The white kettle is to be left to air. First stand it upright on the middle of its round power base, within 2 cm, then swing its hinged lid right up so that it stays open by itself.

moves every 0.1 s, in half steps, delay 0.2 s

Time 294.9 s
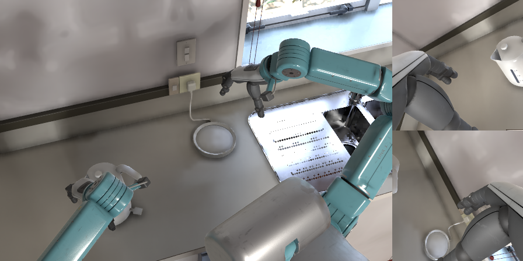C550 R532722461500600500426500567096t515488623i521606624m504606625e619695434 L444746397500600500574500433096t515512623i521394624m504394625e428717318

hold
Rt507504501i500503499m500501500
Rt537527501i501509496m500509499
Rt558557487i503525486m500522495
Rt551582467i505531479m500539482
Rt511588453i505530475m500536479
Rt486563463i503515485
Rt480533480i501505495
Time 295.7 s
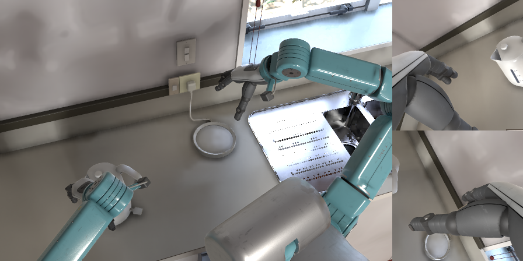C550 R532722461500600500426500567067t579554604i525633609m504638615e619695434 L444746397500600500574500433096t515512623i521394624m504394625e428717318

Rt491510494i500498502m501501499
Rt495503499i499481511m501488509
Rt501499501i497458512m501463516
Rt501497503i497449502m500444510
Rt503497502i498461493m500448498
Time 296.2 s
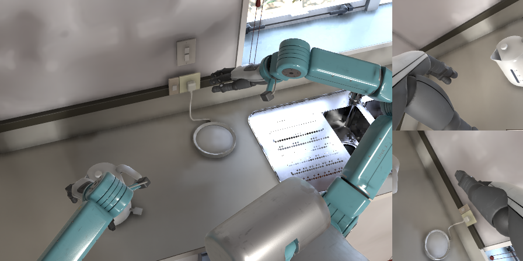C550 R532722461500600500426500567021t560601576i526628610m505645610e619695434 L444747397500600500574500433096t515512623i521394624m504394625e428717318

Rt502498501
Rt503498500i500494496
Rt502498501m500496498
hold
R493510502501500508500m500499499
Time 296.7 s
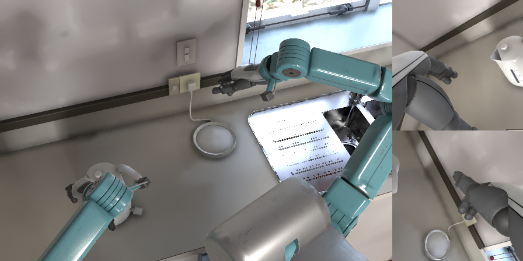C550 R532722461500600500426500567000t563597579i523581605m505585612e619695434 L444747397500600500574500433096t515512623i521394624m504394625e428717318

R482526504503500520500
R471540505503500530500
R465548506501500536500
R462550507501500538500
R461552508500500540500
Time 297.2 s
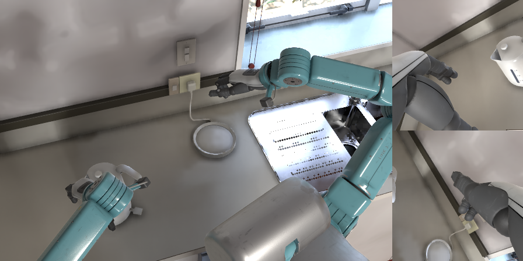C550 R527728462484599501427488567000t564596580i523581605m505584611e623704439 L444746397500600500574500433096t515512623i521394624m504394625e428717318

R458554509498498539500
R458558509497496538500
R458560509495496539500
R456560509494498538500
R454562511491498538500
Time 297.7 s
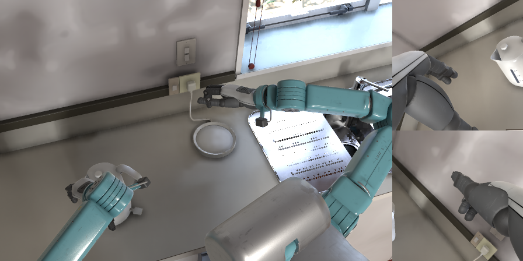C550 R515742464451587499435464567000t564596580i523581605m505584611e625733449 L444746397500600500574500433096t515512623i521394624m504394625e428717318

R453564512488498536500e474632501
R452566514486498535500
R450566513485500534500
R452568511480502533500
R449566511477502530500
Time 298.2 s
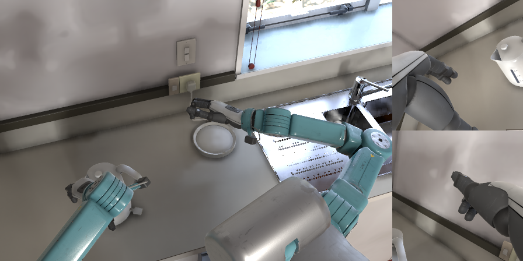C550 R501758467425566490448451570000t564596580i523581605m505584611e617767448 L444746397500600500574500433096t515512623i521394624m504394625e428716318

R450564510475504529500
R450562510474506528500
R453562509471506525500
R454558508470508523500
R454556505470510520500
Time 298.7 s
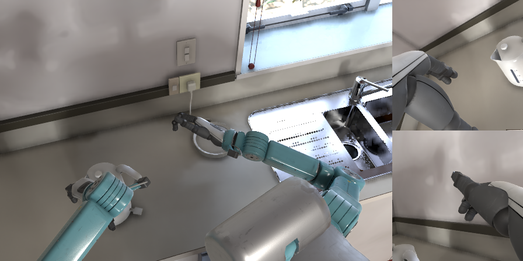C550 R487774469410540480463456582000t564596580i523581605m505584611e603793437 L444746397500600500574500433096t515512623i521394624m504394625e428716318

R455554503468512519500
R455550503468514519500
R458548503470516517500
R458546503471518515500
R459544501471518515500
